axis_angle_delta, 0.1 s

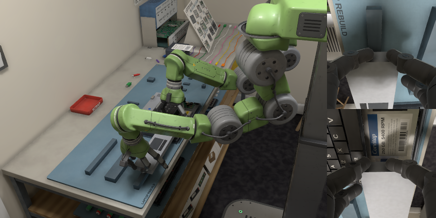R 432 76 921, 7 25 -97, -100 0 -7, 18, tips 19 -21 149, 18 13 146, -18 89 139, -18 -34 146. L 431 347 924, 6 -26 -96, 100 0 7, 14, tips 19 13 146, 18 -17 147, -18 -90 139, -18 35 146. Base. Camera -37 1088 1726, 36 -75 -55, -91 -40 -6

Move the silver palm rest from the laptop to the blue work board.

right position: 0.0 5.0 0.2; rotation: 0.99 -0.11 -0.08 1.3; gripper: 1.8; thumb: 0.0 0.1 -0.1; index: 0.0 0.1 0.2; middle: 0.0 0.0 0.0; ring: 0.0 0.0 0.0
left position: 0.0 3.8 -0.1; rotation: -0.99 -0.02 -0.10 0.6; gripper: 2.0; thumb: 0.0 0.9 0.2; index: 0.0 0.3 -0.2; middle: 0.0 0.0 0.0; ring: 0.0 0.0 0.0
